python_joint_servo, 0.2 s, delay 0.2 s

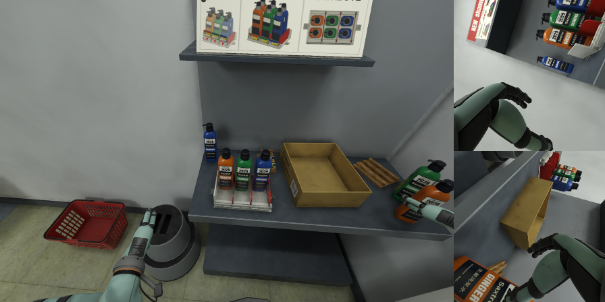R joints -26 38 50 96 108 -60 -103, 278 -671 959, 60 -61 -52, 71 71 -1, 71, tips 13 -3 104, 18 81 105, 4 81 105. L joints 36 55 -86 131 -18 -100 112, 392 159 918, 74 15 -66, -66 36 -66, 65, tips 12 0 104, 18 -78 105, 3 -78 105. Torso joints 301. Base. Head -11 38. Camera 111 -18 1437, 73 -15 -67, -19 -98 1
right.servo_j([-0.449, 0.663, 0.881, 1.675, 1.887, -1.041, -1.790])
right.gripper.move(0.071)
right.move_thumb(0.013, -0.003, 0.104)
right.move_index(0.018, 0.081, 0.105)
right.move_middle(0.004, 0.081, 0.105)
left.servo_j([0.632, 0.955, -1.503, 2.279, -0.319, -1.749, 1.948])
left.gripper.move(0.065)
left.move_thumb(0.012, 0.000, 0.104)
left.move_index(0.018, -0.078, 0.105)
left.move_middle(0.003, -0.078, 0.105)
torso.move(0.301)
base.move(0.000, 0.000, 0.000)
head.move(-0.196, 0.660)

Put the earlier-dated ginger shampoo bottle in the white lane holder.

right.servo_j([-0.419, 0.701, 0.896, 1.565, 1.865, -1.026, -1.798])
right.move_thumb(0.012, -0.002, 0.105)
right.move_index(0.017, 0.081, 0.105)
left.move_index(0.017, -0.078, 0.105)
